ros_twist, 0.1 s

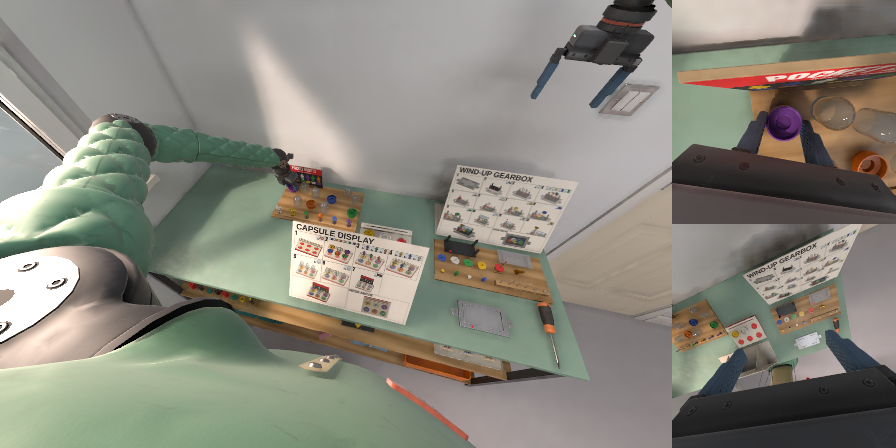R 851 -252 594, 0 0 -100, 0 -100 0, 110. L 844 554 35, 26 -5 -97, -18 -98 0, 46. Base. Head 22 52. Camera 136 30 838, 56 23 -79, 37 -93 0

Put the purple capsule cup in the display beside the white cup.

right_twist: {linear: {x: 0.000, y: 0.000, z: 0.000}, angular: {x: 0.00, y: 0.00, z: 0.00}}
right_gripper: {position: 0.110}
left_twist: {linear: {x: -0.005, y: 0.003, z: 0.039}, angular: {x: 0.00, y: 0.00, z: 0.00}}
left_gripper: {position: 0.036}
cmd_vel: {linear: {x: 0.000, y: 0.000}, angular: {z: 0.00}}
head: {pan: 0.00, tilt: 0.00}
